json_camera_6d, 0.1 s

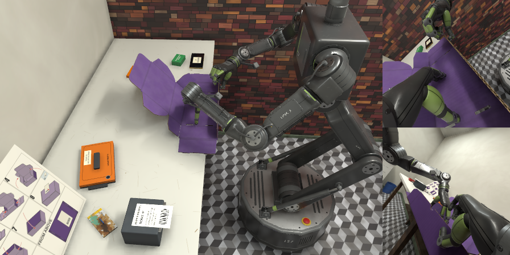R 115 -180 1417, -44 90 8, -48 -16 -87, 29, tips 17 16 107, 16 78 107, 6 44 74, -10 40 66, -22 39 59. L 27 -64 1388, 1 71 70, -9 70 -71, 96, tips 15 12 122, 21 -105 125, 4 -106 125, -13 -107 122, -28 -104 102. Base. Camera 1711, -2 -73 -68
{"right": {"position": [0.115, -0.180, 1.417], "rotation": [0.764, 0.416, -0.494, -0.475, -0.156, -0.866], "gripper": 0.029, "thumb": [0.017, 0.016, 0.107], "index": [0.016, 0.078, 0.107], "middle": [0.006, 0.044, 0.074], "ring": [-0.010, 0.040, 0.066], "little": [-0.022, 0.039, 0.059]}, "left": {"position": [0.027, -0.064, 1.388], "rotation": [0.996, 0.055, -0.067, -0.086, 0.700, -0.709], "gripper": 0.096, "thumb": [0.015, 0.012, 0.122], "index": [0.021, -0.105, 0.125], "middle": [0.004, -0.106, 0.125], "ring": [-0.013, -0.107, 0.122], "little": [-0.028, -0.104, 0.102]}, "base": [0.000, 0.000, 0.000]}

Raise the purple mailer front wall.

{"right": {"position": [0.085, -0.181, 1.423], "rotation": [0.765, 0.420, -0.489, -0.428, -0.237, -0.872], "gripper": 0.028, "thumb": [0.013, 0.018, 0.106], "index": [0.017, 0.078, 0.108], "middle": [0.006, 0.043, 0.075], "ring": [-0.010, 0.040, 0.066], "little": [-0.021, 0.039, 0.060]}, "left": {"position": [0.031, -0.052, 1.395], "rotation": [0.996, 0.045, -0.082, -0.091, 0.679, -0.728], "gripper": 0.087, "thumb": [0.015, 0.007, 0.123], "index": [0.021, -0.106, 0.124], "middle": [0.005, -0.096, 0.128], "ring": [-0.013, -0.107, 0.122], "little": [-0.028, -0.104, 0.102]}, "base": [0.000, 0.000, 0.000]}
